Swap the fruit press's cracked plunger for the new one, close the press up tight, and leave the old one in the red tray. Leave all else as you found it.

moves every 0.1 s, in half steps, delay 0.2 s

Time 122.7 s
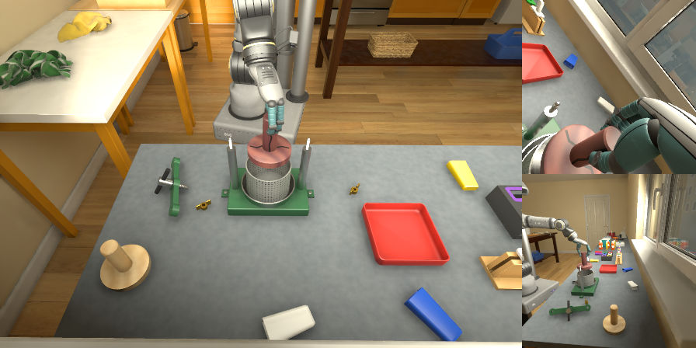C548 R508582360500600500522500403025t513520604i518557605m504557605e494541462

R593446459500488500500
R610474452500488500500
R619498450500488500500
R620514452499488498500
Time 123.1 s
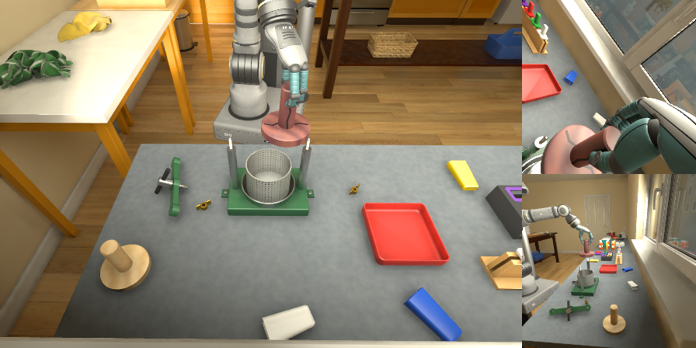C548 R520568356499600500529500404025t513520604i518557605m504557605e493542451

R615538454499488498500
R606560456499488498500
R598578459499488498500
R592586462499488498500
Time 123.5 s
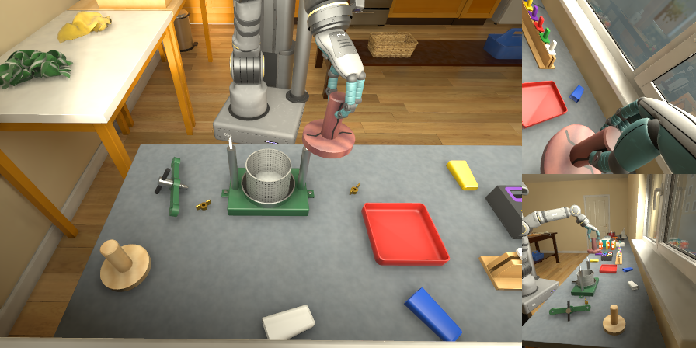C548 R540571347499600500535501407025t513520604i518557605m504557605e496545438

R591588463499488498500
R591590463499488498500
R591590463500488500500
R591590463500488500500
